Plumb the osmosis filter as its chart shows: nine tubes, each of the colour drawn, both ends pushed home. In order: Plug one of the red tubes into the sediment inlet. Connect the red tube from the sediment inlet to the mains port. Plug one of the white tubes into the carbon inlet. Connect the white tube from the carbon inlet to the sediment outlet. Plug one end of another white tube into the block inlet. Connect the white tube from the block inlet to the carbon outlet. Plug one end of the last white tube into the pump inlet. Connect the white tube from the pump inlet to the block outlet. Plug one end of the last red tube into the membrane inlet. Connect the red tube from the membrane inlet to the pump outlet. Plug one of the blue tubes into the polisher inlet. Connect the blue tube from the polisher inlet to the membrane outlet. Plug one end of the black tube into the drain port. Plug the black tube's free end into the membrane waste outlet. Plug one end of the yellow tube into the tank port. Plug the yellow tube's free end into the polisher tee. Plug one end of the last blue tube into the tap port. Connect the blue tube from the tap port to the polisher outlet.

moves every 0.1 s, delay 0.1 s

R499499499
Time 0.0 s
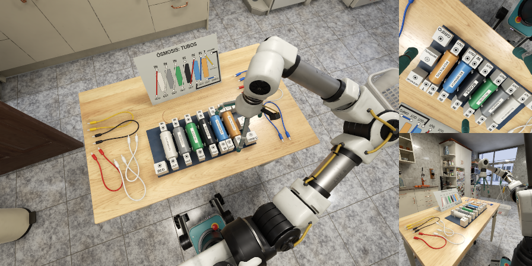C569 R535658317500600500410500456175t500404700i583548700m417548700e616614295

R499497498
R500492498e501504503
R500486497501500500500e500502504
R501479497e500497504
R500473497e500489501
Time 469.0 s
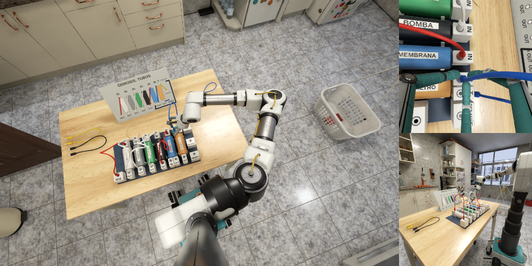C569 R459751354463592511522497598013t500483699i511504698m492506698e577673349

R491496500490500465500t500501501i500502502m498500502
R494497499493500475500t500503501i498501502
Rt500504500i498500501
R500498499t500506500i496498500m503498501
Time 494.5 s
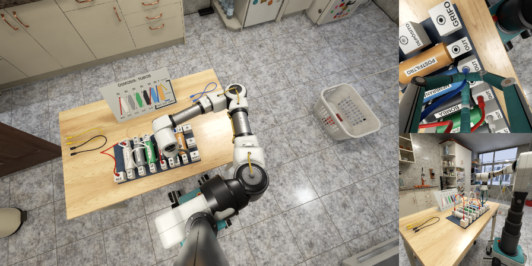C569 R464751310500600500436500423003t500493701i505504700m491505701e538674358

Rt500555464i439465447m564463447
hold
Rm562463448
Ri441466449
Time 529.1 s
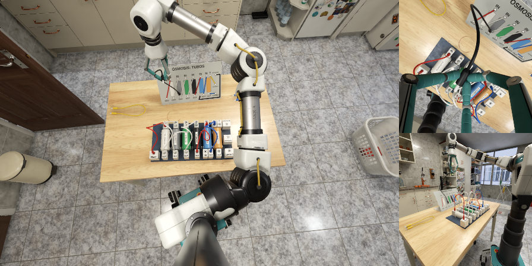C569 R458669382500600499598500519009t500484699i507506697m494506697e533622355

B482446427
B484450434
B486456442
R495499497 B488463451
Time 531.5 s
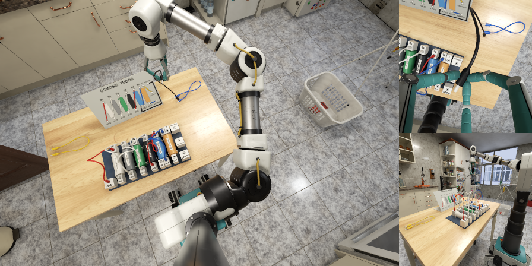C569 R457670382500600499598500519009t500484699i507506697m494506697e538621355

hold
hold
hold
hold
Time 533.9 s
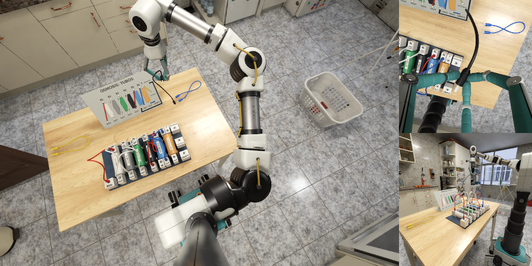C569 R457670382500600499598500519009t500484699i507506697m494506697e538622355

hold
hold
hold
hold
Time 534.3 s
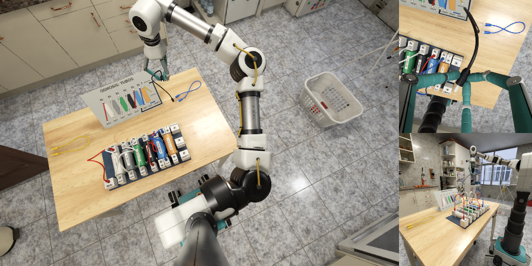C569 R457670382500600499598500519009t500484699i507506697m494506697e538622355

hold
hold
hold
hold
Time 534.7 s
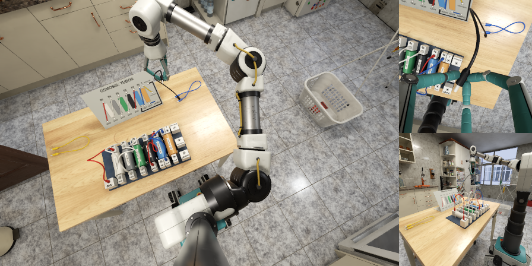C569 R457670382500600499598500519009t500484699i507506697m494506697e538622355

hold
hold
hold
hold
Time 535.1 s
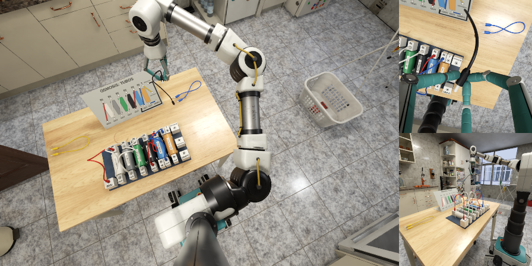C569 R457670382500600499598500519009t500484699i507506697m494506697e538622355

hold
hold
hold
hold
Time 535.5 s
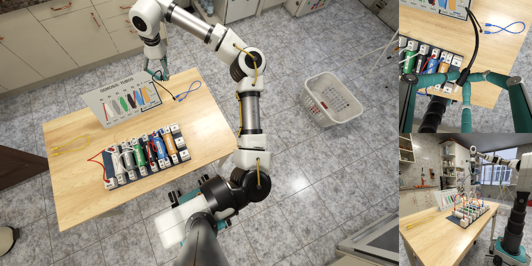C569 R457670382500600499598500519009t500484699i507506697m494506697e538622355

hold
hold
hold
hold
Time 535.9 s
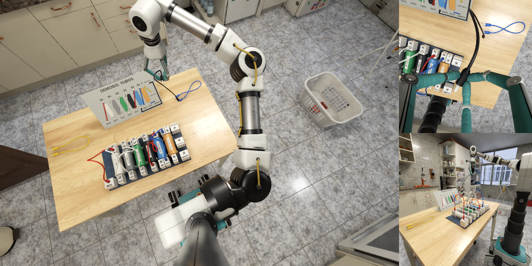C569 R457670382500600499598500519009t500484699i507506697m494506697e538622355

hold
hold
hold
hold
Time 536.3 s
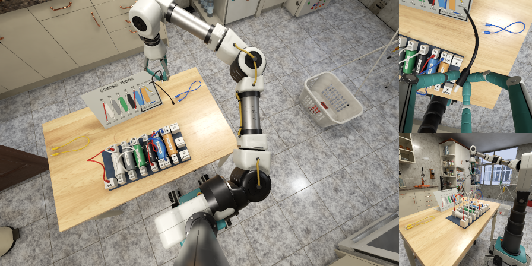C569 R457670382500600499598500519009t500484699i507506697m494506697e538622355

hold
hold
hold
R508503489500499500500
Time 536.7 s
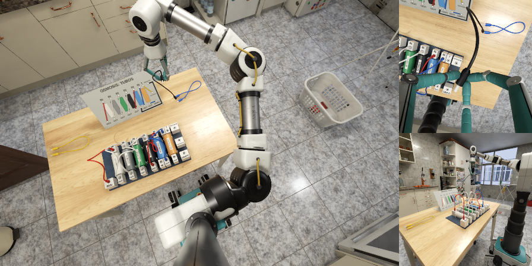C569 R457670382500600499598500519009t500484699i507506697m494506697e538622355

R517507480500497500500
R524511473500496500500
R527513470500496500500
R526519468500495500500
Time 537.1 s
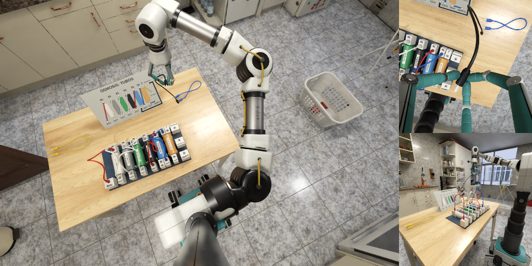C569 R463672376500600500598500522009t500484699i507506697m494506697e544623355

R526524466500495500500
R526532464500495500500
R525538463500495500500
R521544464499495500500
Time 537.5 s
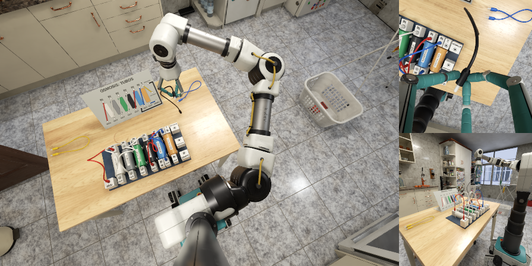C569 R471681366499600500596501527009t500484699i507506697m494506697e556628355

R516549466497495500500e524524499
R509554470495496500500e516524500
R502558474493496500500
R496562477491497500500
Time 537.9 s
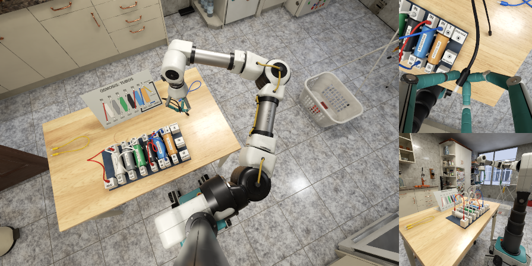C569 R476701354499600496594502533009t500484699i507506697m494506697e564637355

R491564480488497501500
R487564482486497501500
R483562483483496502500
R480561484480496502500
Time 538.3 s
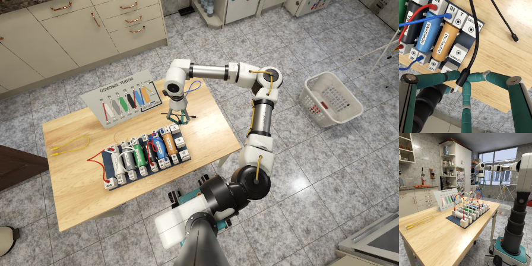C569 R473719347499599483593507535009t500484699i507506697m494506697e563646356

R478559484478496502500
R477557485478496502500e476545501
R477553486479496502500e471542500
R478548487480496502500
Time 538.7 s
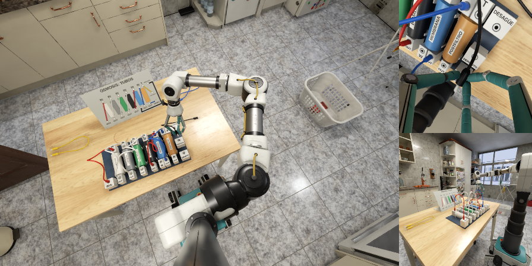C569 R466739341499591459591518537009t500484699i507506697m494506697e555662358

R480542488482497502500
R483536489485498502500
R485530490487498502500
R488523491490498501500
